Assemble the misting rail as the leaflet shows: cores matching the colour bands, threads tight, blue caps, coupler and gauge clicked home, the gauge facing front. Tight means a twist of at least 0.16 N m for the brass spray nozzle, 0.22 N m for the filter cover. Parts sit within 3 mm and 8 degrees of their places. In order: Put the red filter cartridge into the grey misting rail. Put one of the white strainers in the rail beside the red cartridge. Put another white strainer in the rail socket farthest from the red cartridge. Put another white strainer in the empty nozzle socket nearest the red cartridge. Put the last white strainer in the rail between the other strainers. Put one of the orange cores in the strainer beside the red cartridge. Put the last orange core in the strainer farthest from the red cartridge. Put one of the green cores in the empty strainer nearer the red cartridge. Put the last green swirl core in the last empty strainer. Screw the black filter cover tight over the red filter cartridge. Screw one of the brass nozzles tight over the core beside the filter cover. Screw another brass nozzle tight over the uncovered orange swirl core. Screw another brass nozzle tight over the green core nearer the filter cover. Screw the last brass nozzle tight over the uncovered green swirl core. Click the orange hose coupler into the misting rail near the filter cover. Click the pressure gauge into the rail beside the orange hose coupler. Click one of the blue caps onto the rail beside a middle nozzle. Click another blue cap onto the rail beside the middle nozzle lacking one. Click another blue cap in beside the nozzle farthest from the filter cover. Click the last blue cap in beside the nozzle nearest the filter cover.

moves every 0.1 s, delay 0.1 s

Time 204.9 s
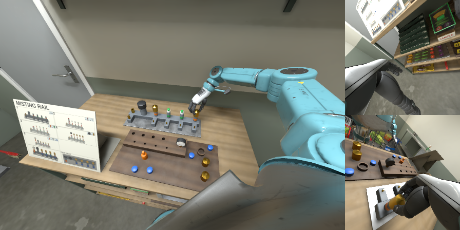C545 R534614375501600500405501468025t515527624i524567625m506567625e586545329 L399669205500600500550500413096t515512623i521394624m504394625e434572136 E470546

R500500499501549501500
R500500499501540501500
R500500499501536501500
R500500499500534500500
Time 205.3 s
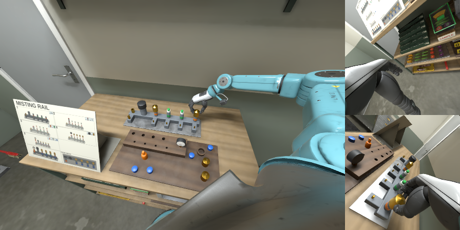C545 R534614374501600500406501535025t515527624i524568625m506567625e601542319 L399669205500600500550500413096t515512623i521394624m504394625e434572136 E470546

R500500499500533500500
R500501499500532500500
R500501499500533500500
R500501499500536500500
